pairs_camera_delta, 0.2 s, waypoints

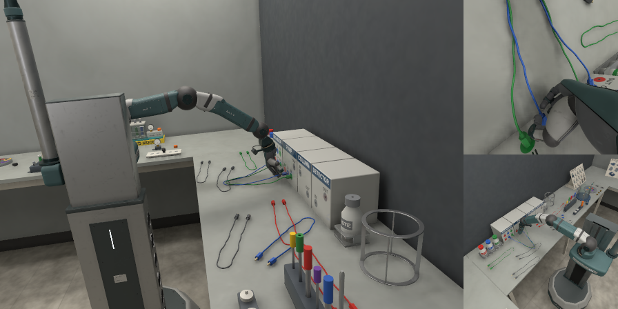R 232 99 1473, 60 76 -26, -7 38 92, 8, tips 19 30 106, 18 63 107, 7 43 69. Base. Camera 588, -8 -95 -30

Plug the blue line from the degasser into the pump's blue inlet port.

position x=+0 y=-1 z=+0 rotation rx=+0.0 ry=+0.4 rz=-0.1 grip=-4 thumb thumb_x=-1 thumb_y=+5 thumb_z=+0 index index_x=+0 index_y=-4 index_z=+0 middle middle_x=+0 middle_y=+1 middle_z=+5 | base forward=+0 left=+0 turn_left=+0.1
